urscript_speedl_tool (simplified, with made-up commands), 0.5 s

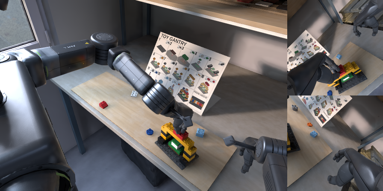R 346 616 397, 0 100 0, 38 0 92, 54, tips 14 12 124, 23 80 125, 6 81 125, -10 40 66, -22 39 59. L 134 561 493, 1 100 1, -79 1 -61, 0, tips 15 -36 125, 23 -50 126, 6 -51 125, -10 -40 66, -21 -39 60. Base. Camera 705, 0 63 78, 100 0 0

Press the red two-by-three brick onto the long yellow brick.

right: speedl(in_tool([0.001, -0.001, 0.000, 0.00, 0.00, 0.00]), a=5)
right: rq_move(113)
right: set_thumb([0.000, 0.000, 0.000])
right: set_index([0.000, 0.000, 0.000])
right: set_middle([0.000, 0.000, 0.000])
right: set_ring([0.000, 0.000, 0.000])
right: set_little([0.000, 0.000, 0.000])
left: speedl(in_tool([-0.002, 0.002, 0.023, 0.00, 0.00, 0.00]), a=5)
left: rq_move(255)
left: set_thumb([0.002, -0.005, -0.002])
left: set_index([0.000, 0.005, -0.001])
left: set_middle([0.000, 0.003, -0.001])
left: set_ring([0.000, -0.001, -0.005])
left: set_little([0.000, 0.000, -0.004])
set_base([0.000, 0.000, 0.000])
